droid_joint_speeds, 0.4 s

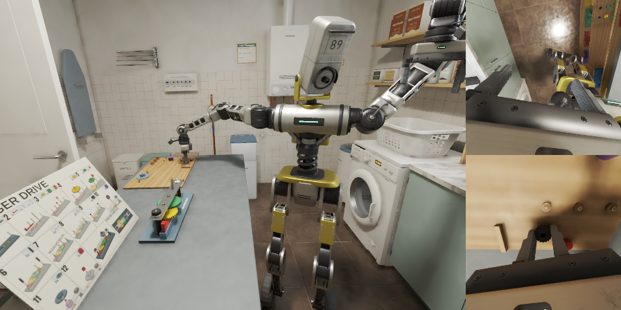R joints 85 125 -116 58 -71 66 -18, -39 -737 24, 0 0 -100, -80 -60 0, 27. L joints 24 141 12 103 149 -110 19, 229 332 465, 0 0 -100, 0 -100 0, 110. Torso joints 464. Base. Camera 1071 85 507, -87 -39 -32, -40 92 -3

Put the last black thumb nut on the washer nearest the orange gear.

[-0.24, 0.07, 0.31, 0.12, 0.00, 0.14, -0.10, 1.00, 0.00, 0.00, 0.00, 0.00, 0.00, 0.00, 0.00, 0.00, 0.000, 0.000, 0.000, 0.000]
